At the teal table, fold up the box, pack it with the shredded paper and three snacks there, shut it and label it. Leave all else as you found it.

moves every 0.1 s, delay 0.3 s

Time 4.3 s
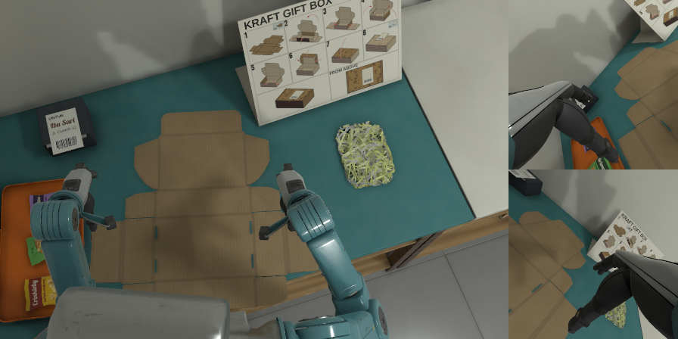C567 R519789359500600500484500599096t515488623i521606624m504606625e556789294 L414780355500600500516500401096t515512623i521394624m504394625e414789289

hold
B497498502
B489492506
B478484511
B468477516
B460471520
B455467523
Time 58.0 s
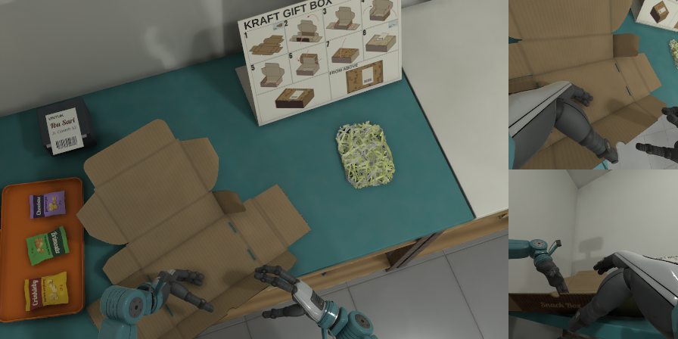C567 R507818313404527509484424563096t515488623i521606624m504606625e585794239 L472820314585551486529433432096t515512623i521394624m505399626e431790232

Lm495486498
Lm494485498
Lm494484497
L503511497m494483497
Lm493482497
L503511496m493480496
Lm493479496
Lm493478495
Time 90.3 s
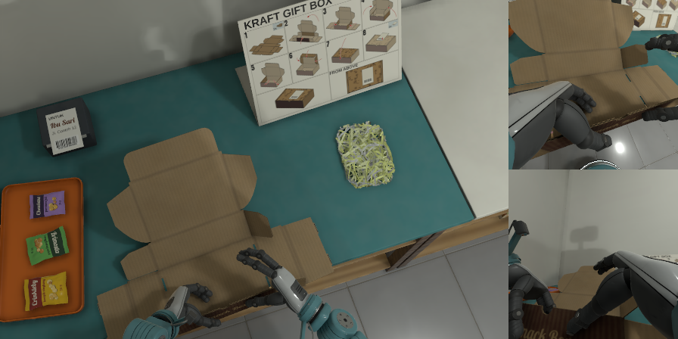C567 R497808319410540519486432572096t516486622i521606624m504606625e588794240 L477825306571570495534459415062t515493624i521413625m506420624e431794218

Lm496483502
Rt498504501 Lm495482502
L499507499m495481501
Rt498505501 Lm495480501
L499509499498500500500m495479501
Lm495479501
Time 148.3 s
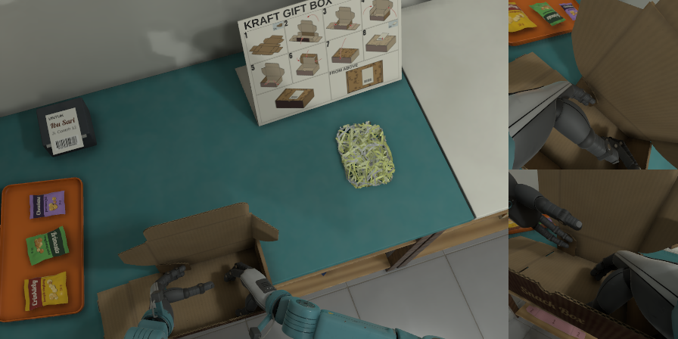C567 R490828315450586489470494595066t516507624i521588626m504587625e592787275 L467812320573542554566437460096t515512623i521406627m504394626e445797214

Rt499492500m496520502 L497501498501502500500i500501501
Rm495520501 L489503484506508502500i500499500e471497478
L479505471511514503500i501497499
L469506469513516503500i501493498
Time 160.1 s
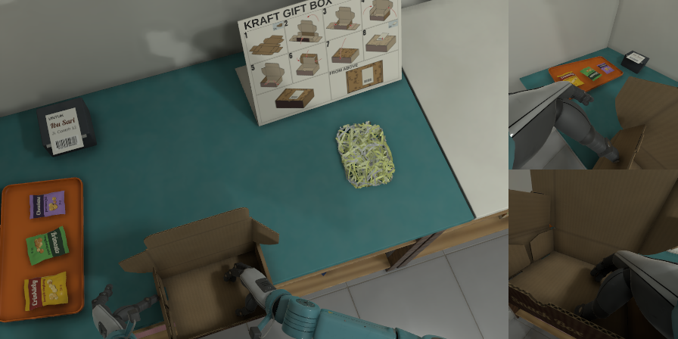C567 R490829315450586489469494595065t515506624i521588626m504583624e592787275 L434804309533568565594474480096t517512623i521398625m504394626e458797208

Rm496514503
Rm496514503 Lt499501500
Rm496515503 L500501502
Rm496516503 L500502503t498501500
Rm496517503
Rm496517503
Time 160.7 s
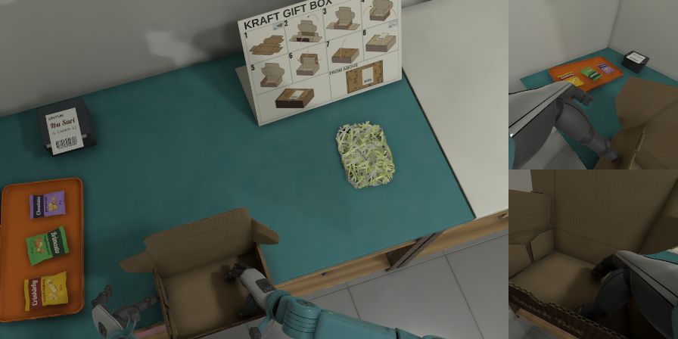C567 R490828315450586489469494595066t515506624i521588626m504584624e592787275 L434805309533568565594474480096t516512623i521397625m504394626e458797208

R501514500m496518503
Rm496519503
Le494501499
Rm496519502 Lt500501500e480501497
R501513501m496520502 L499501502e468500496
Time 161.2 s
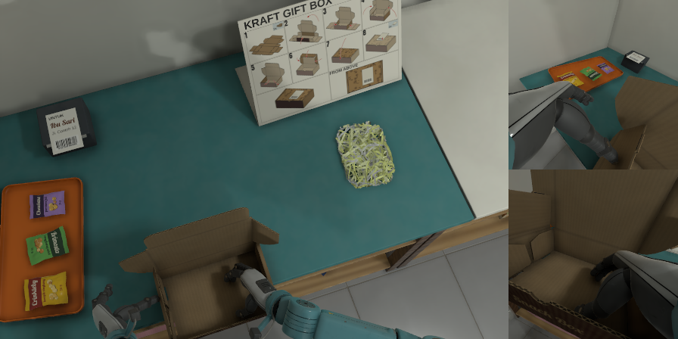C567 R490828314450586489469494595066t515506624i521588626m504585625e592787275 L434805309533568565594474480096t515512623i521397625m504394626e458797209

Le463499496
Rm496518501 Le463497497
Rm495512500 Le463495499
Rm495506500 L503501499500498500500e474496498
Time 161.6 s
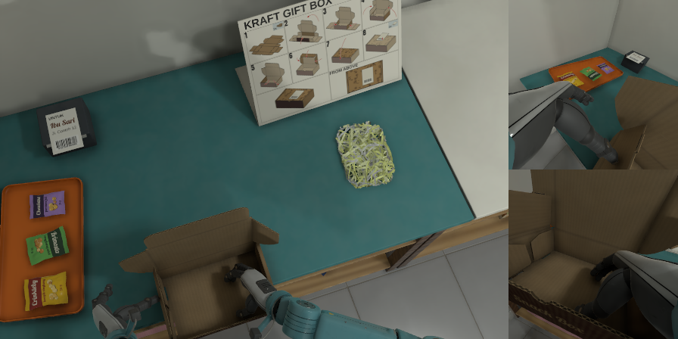C567 R490828314450586489469494595069t515506624i521588626m504591626e592787275 L434805310533568565594474480096t515512623i521397625m504394626e447797207

Rm495501501 L510502493500493501500t501501500e496499495
R501513500m495498501 L516503490501490501500e509502494
Rm495495501 L518508493501490502500e510502497
Rm495492501 L516513497500491503500e506501501
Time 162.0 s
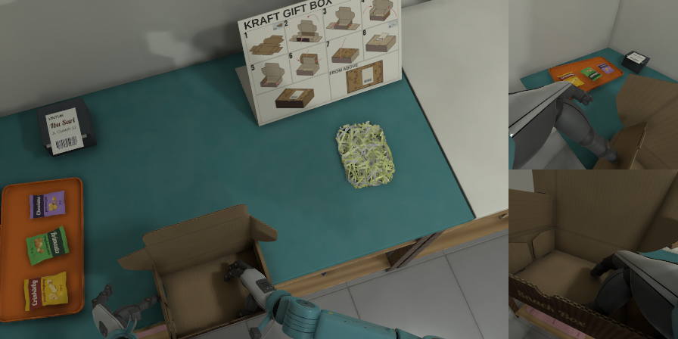C567 R490829315450586489469494595075t515505624i521588626m505603626e592787275 L435805309531568566595474483096t515512623i521397625m504394626e437796206

R501513499m495489501 L513516499500491504500t498502499e503500503
Rt499502501m495487501 L509515500501493504500t496502499e501500503
Rm495485501 L504510500500496503500t495500500e500501502
Rm496483501
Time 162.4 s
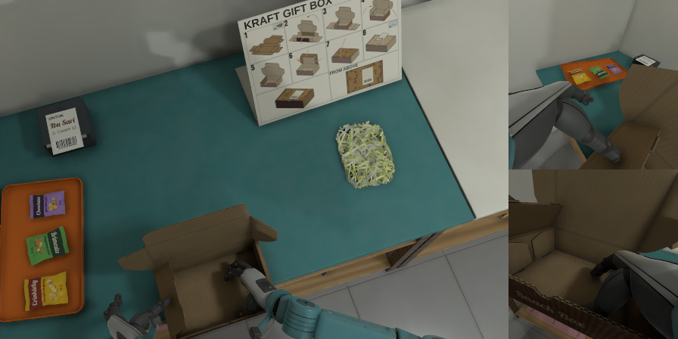C567 R490829315450586489469494595076t516504624i521588626m505601625e592787275 L442809306516568571598478498096t519513623i521397625m504394626e440796206

R502514497t498504500m496481500 Lt494498500
Rm496479500
Rt498505500m497478499 Lt494497501
Rt498505500m497477499 Lt494497501
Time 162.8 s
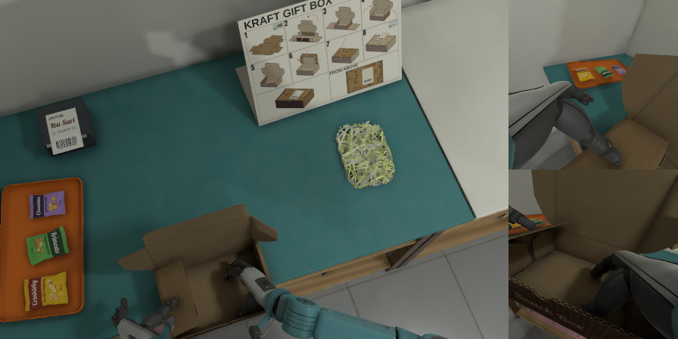C567 R490829315450586489469494595076t516503625i521588626m504599625e592787276 L443811306512568572598480502096t518515622i521397625m504394626e440796206

Rm497478499 L501503502t497488502i500502500m500503499
Rm497479499 L507505504499500503500t499483502i500508500m500508499e499500508
Rm498481499 L512508506498499506500t500486502i500510500m500511500e498500514
Rt498503500m498482499 L513510506496499508500t500488501m500513500e504500516
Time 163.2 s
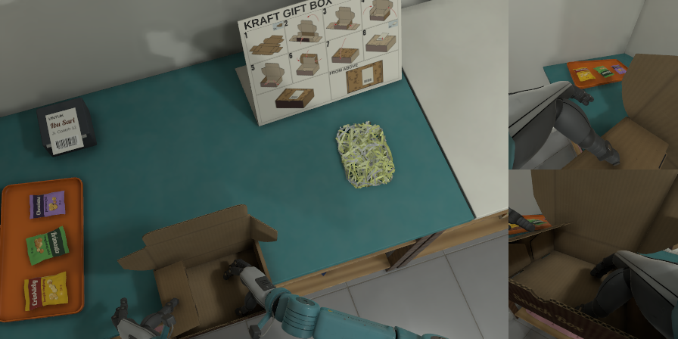C567 R490829316450586489469494595069t516505625i521588626m504591625e592787276 L443811306512568572598480502096t515513623i521398625m504395626e440796206

L514511506494500509500i500508499m500513500e511501516
L513513505491501509500t499496499i500511500m500512500e513501516
Rt497501500m498489501 L510514504490501508500t498497498i500511500m500506500e511500515
Rt497501499m498491501 L506515501491500506500t498492499i500505500m500505500
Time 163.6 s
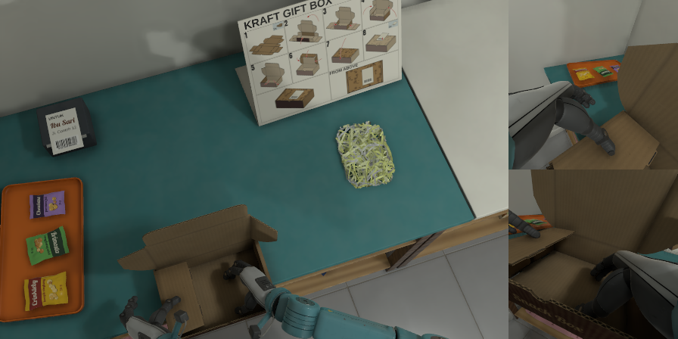C567 R490829316450586489469494595063t515507625i521588626m503583624e592787276 L448815308505572569599490503073t517497626i521409625m504410625e442796212

Rm498492501 L502516499493499504500t498497500m500501500
Rm498494502 L500517497495497502500t498491500i500504500m500504500
Rt499499500m498495502 L498515495497496501500t497496500i500503500m500502500
Rm498496502 Lt497493500i500505500m500504500
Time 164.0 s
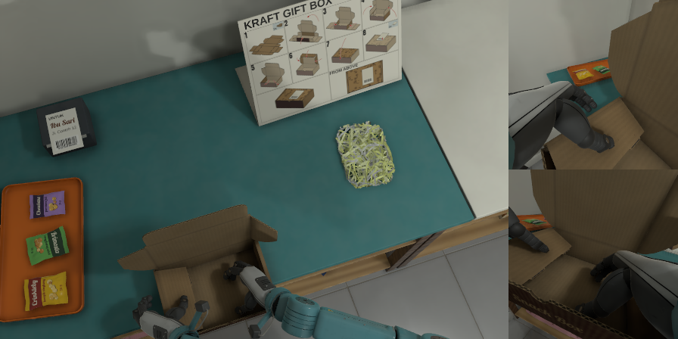C567 R490828316450586489469494595063t515507624i521588626m503582624e592786276 L451820308499580560600498504060t518493624i521419625m504417625e446796217

Rm498497502 L498504499t497494500i500505500m500505500
Rt500498500m498498502 Lt497492500i500505500m500505500
Rt500497500m498499502 Lt497498500i500496500m500499500
Rm498500502 Lt497498500
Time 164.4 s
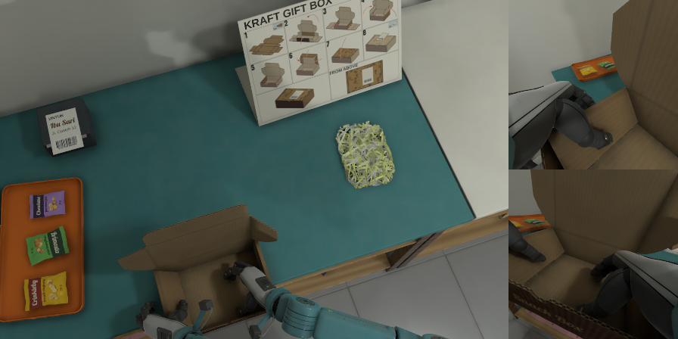C567 R490828316450586489469494595062t514508624i521588626m504583625e592787276 L451824306496582558600499508052t518489625i521423625m504421625e447797216

Rm498501503 Lt497499500
Rt500497501m498502503 Lt497499500i500505500m500504500
Rm498503503 Lt498500500i500505500
Rm497503503 Li500505500m500505500
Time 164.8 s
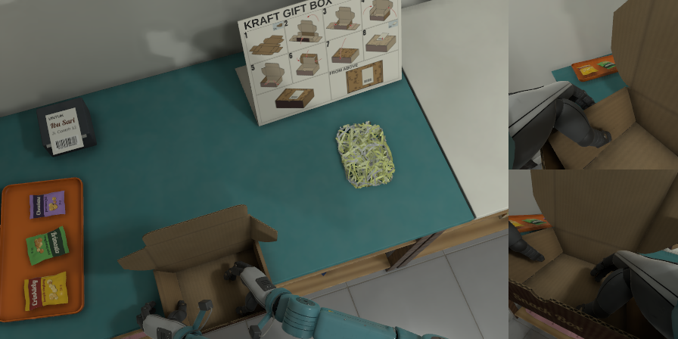C567 R490829316450586489469494595064t515507624i521588626m504583625e592787275 L451824306496582557600499508053t517488625i521420626m504420625e447797216

Rm497504503 Li500506500m500505500
Rt499497499m497505502 Lm500505500
R501514496m497506502 Lt498500500i500506500m500505500
Li500506500m500505500
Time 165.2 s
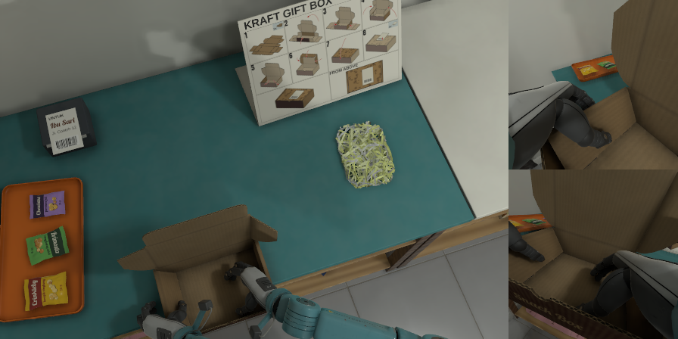C567 R490828315450586489470494595066t515506625i521588626m505584625e592787275 L451824306496582557600499508048t517489625i521426626m504426625e447797216

Rm497506503 Li500506500m500505500
Rt500500499m496506503 Li500506500m500505500
Rt500501500m496507503 Li500506500m500505500
Li500506500m500505500
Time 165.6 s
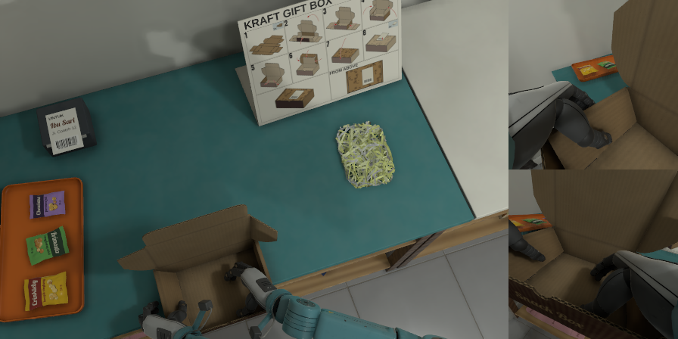C567 R491829315450586489470494595068t515504624i521588626m505586625e592787275 L451824306496582557600499508042t517490625i521434626m504433625e447797216

Rt500501501m496508503 Li500506500m500505500
Li500506500m500505500
Rt500501500 Li500507499m500505500
Rm496509503 Li500501499m500505500
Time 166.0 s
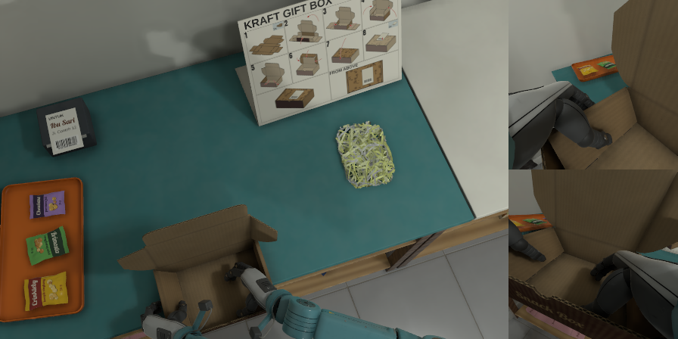C567 R491828315450586489470494595068t515504624i521588626m504586625e592787275 L451824306496582557600499508036t517490625i521441626m504439625e447797216

Lm500505500
Lm500505500
Rm496510502 Lm500505500
R500514499 Lt499482498i500509497m500503498
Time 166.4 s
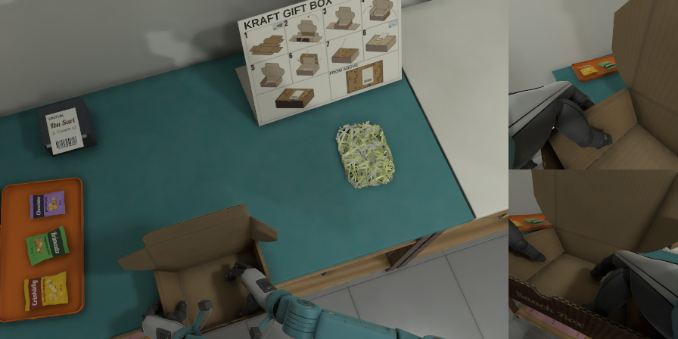C567 R491828315450586490470494595067t515505624i521588626m504586625e592787275 L450824306496582557600499508033t517491625i521442626m504444625e447797216

Rm496510502 Lt500469494i499517493m500507495
Rm496510502 Lt501462490i499521490m500510493
Rm496511502 Lt502476494i499519491
L501501501t502476493i500521490m501510494
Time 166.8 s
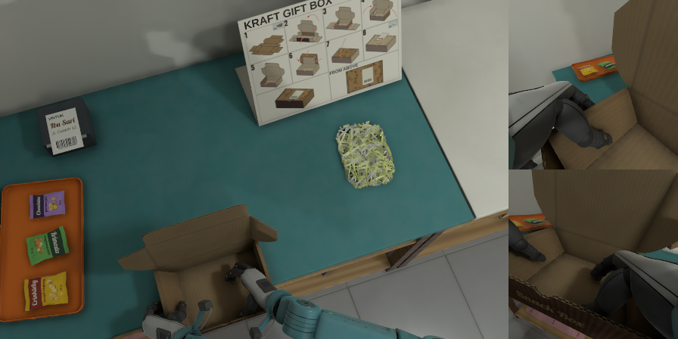C567 R490828315450586490470494595067t515505624i521588626m504587625e592787275 L450824306496582557600500508026t516485625i521443625m504446626e447797216

Rm496512503
hold
Lt501476493
Rm496512502
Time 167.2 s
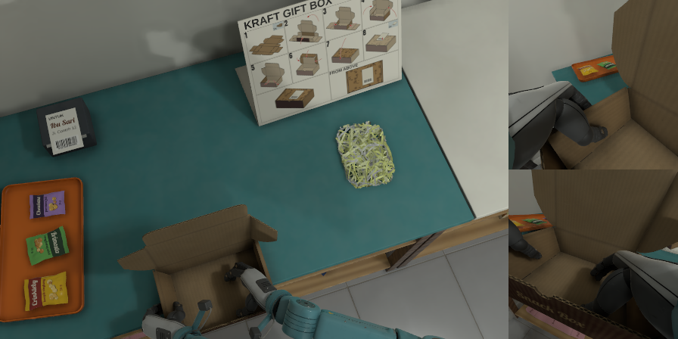C567 R490828315450586490470494595067t515505624i521588626m504587625e592787275 L450824306496582557600500508017t516478624i517446624m503448624e447797216

Rm496513502
hold
R500513499m497513502
hold
Rm497513502
Rm497513502 Lt497493501i502503500m501508494
Lt497489501i502502500m501512492
Rm497514502
Lt498487500i500504499
Li500505498
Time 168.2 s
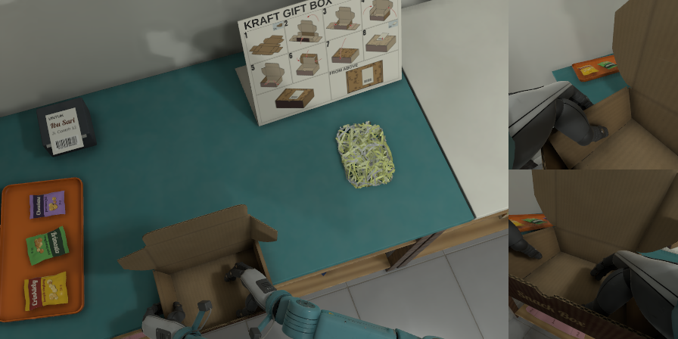C567 R491828315451586489470494595068t515505624i521588626m504588625e592787275 L450824306496582557600500508018t516479625i520444625m505448623e447797216

hold
Lt498487499
hold
hold
hold
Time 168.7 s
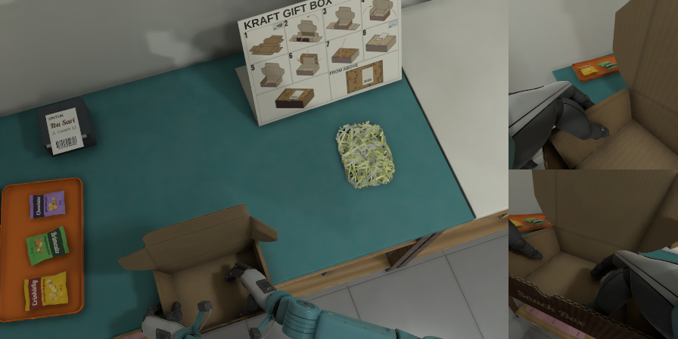C567 R491828314451586489470494595068t515505624i521588626m504588625e592787275 L450824306496582557600499508018t517479627i521444625m505448623e447797216

Lt501470493i500509496m500509494
Lt502467491i500511495m500513491
Rm497514503
Lt500470492i499513495m500515491
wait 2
Rm497508501 Lt499471492
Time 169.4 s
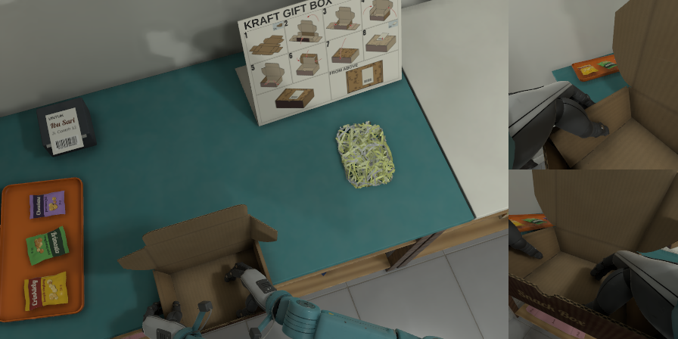C567 R491828315450586489470494595068t515505624i521588626m504589626e592787275 L451824306496582557600499508017t518476627i522443625m505446624e447797216

Rm496505501
Rm496501501
Rm496499501
Rm496498501
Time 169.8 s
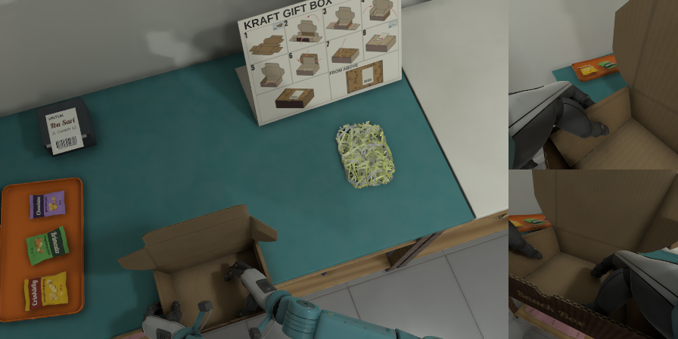C567 R490828315450586490470494595072t515505624i521588626m505597626e592787275 L451824306496582557600499508017t518476627i522443625m505446624e447797216

Rm496496501
Rm496495501 Lt499473493i498510496m499509494
Rm496493501 Lt500467489i498513494m500514491
R501514498m496492501
Rm496491501 Lt501468490
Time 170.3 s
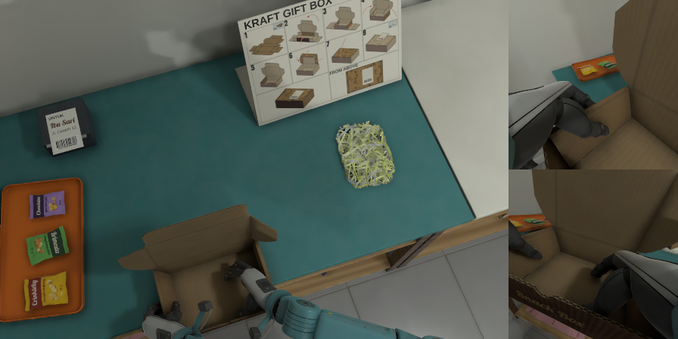C567 R490829315450586490470494595072t515505624i521588626m505596626e592787275 L451824306496582557600499508017t517476627i522443625m504446623e447797216

Rt500502501m497490501
Rm497489501 Lt501471491
Rm497488500 Lt500471491
Rt500503500m497487500
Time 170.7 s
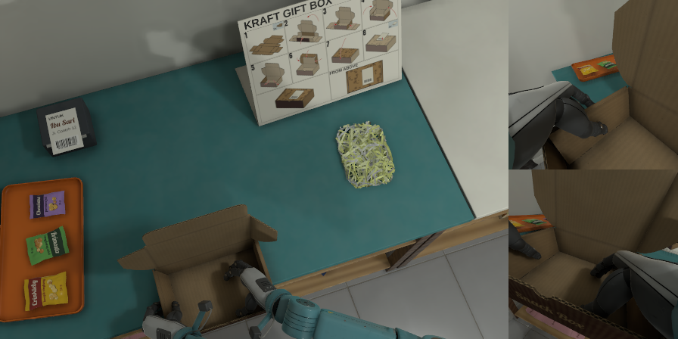C567 R490829315450586489469494595072t515504624i521588626m504595625e592787275 L451824306496582557600499508013t517473627i521443625m501447622e447797216

Rm497486500
Rt499504500m497485500
hold
Rm497487501
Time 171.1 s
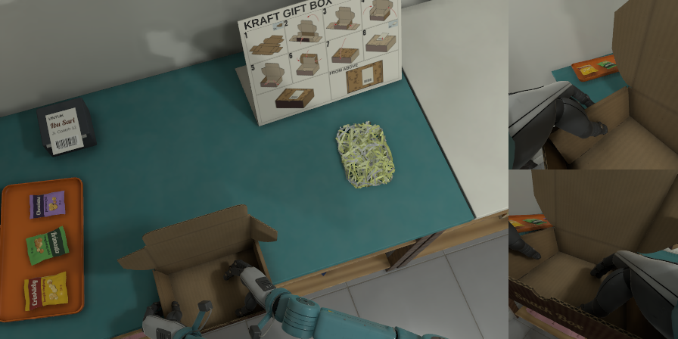C567 R490829316450586489469494595070t516505625i521588626m504592625e592787275 L451824306496582557600499508013t517473626i521443625m501447622e447797216

Rt498503499m497488501
Lt500476494i499512495m503509494
Lt502468488i499515493m504513491
Rt499500500m498489501
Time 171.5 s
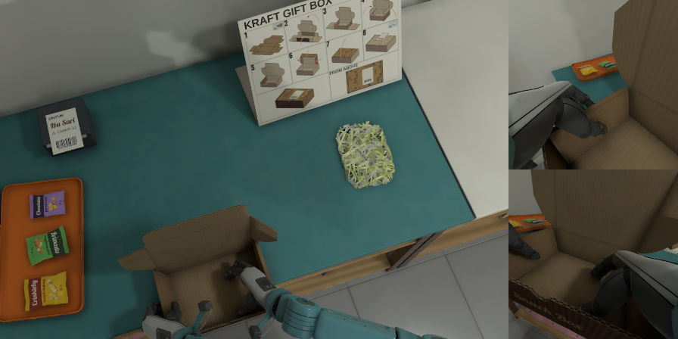C567 R490829316450586490469494595066t516507624i521588626m504588625e592787275 L451824306496582557600499508013t517473626i521443625m501448622e447797216

Rt499499500
Lt501470489m503514491
Rt499498500 Lt501474490
hold
Rm498490502
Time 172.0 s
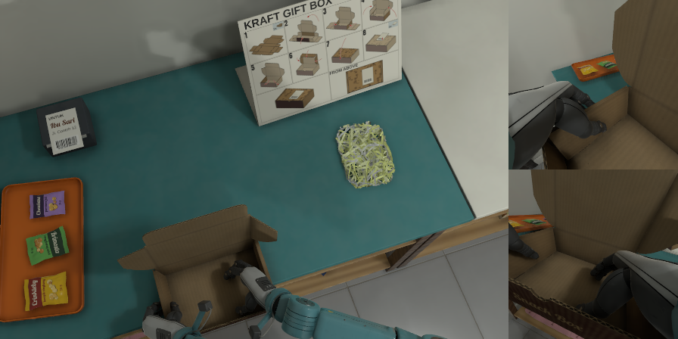C567 R490829316450586490469494595065t515508624i521588626m504588625e592787275 L450825306496582557600499508004t516465624i522445624m503449621e447797216

Rt499497501 L501499502500500500500
hold
Rt500498500
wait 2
Rm499491501 L501501502t501484495i499508497m501508496
Rt500501500 L501504502
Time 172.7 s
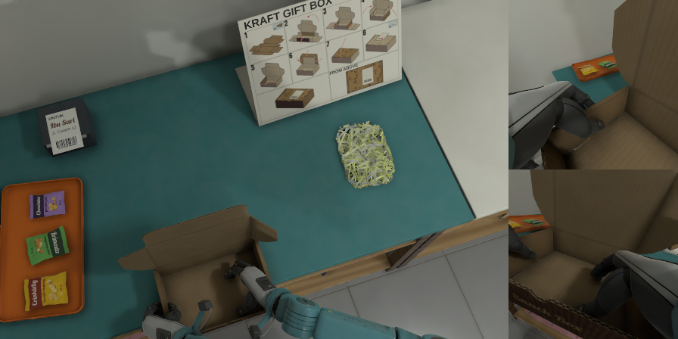C567 R490828316450586490470493595068t515505624i521588626m504587626e592787275 L450825306495582557600500508004t516465624i522445624m503449621e447797216

Rm498492501 L501506502
Rt500501500 L501509502t501484494
L501512502
L501513502i499506497m501505497
Rm498492500 L501512502
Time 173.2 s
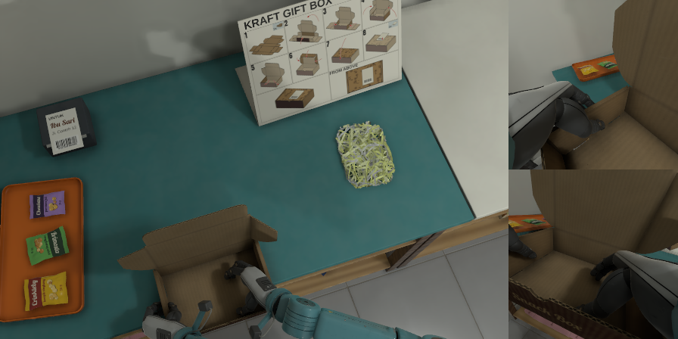C567 R490828316450586490470493595068t515505624i521588626m504588626e592787275 L450825306495582558600500508004t516465624i522445624m503449621e447797216

L501512501
L501512501
L501512501
L501512501
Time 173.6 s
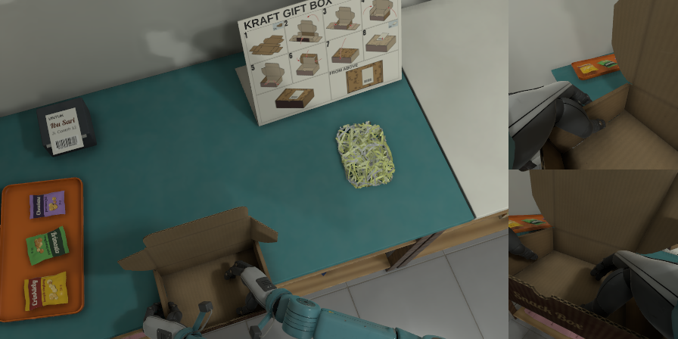C567 R490829316450586490470494595068t515506624i521588626m504588625e592787275 L450828306495581558600500508003t519464624i521444623m503448620e447797215

L501512501
L501512501
Rm497491501 L501513501
L501514501
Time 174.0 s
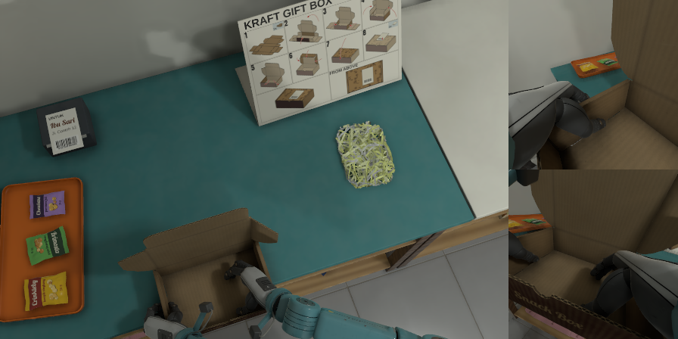C567 R490829316450586490469494595068t515506624i521588626m504588625e592787275 L450830306495581558600500508003t520464624i521444623m503448620e447797215

Li500505498m501503499
hold
hold
L500503502t498493498i499503499m500502500
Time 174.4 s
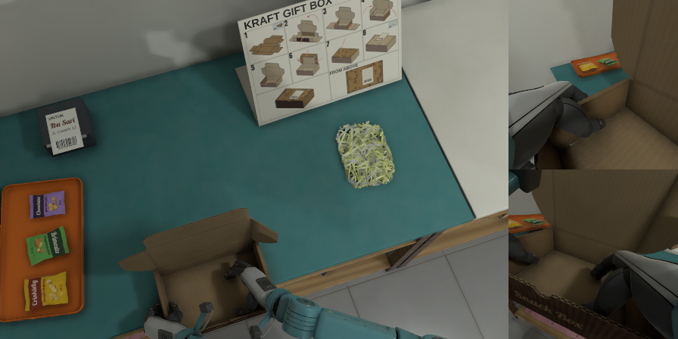C567 R490829316450586490469494595068t515506624i521588626m504589625e592786275 L450830306495581558600500508003t520464624i522444623m503448619e447797215

L500504502t500501500i500501500m500501500
L500502502499501499500i499500500m499500500
L500497502t500502500i500499500m500499500
L499489503t500502500i500498500m500498500
L499480503500501500500t500503500i500498500m500497500
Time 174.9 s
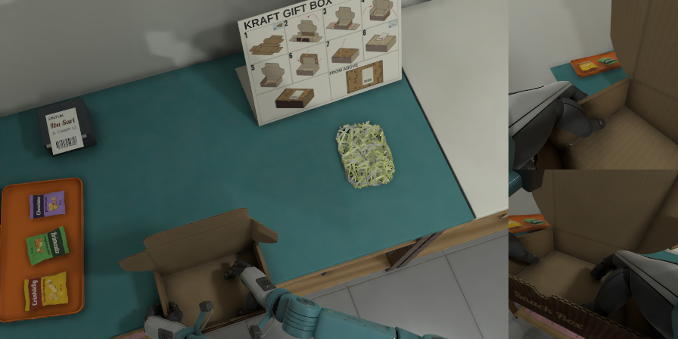C567 R490829316450586490469494595068t515505624i521588626m504588625e592787275 L450830306495582557600500508005t520465624i521443623m503448619e448797215

L498467502500502500500t498510500i500489501m499487503
Rm498491502 L496458501502503499500t497515501i500483502m500481505e492498504
L488463499509510498500t496519501i500479502m501477505e473498489
L480474498515518497500t497519500i500479501m502479503e454495470
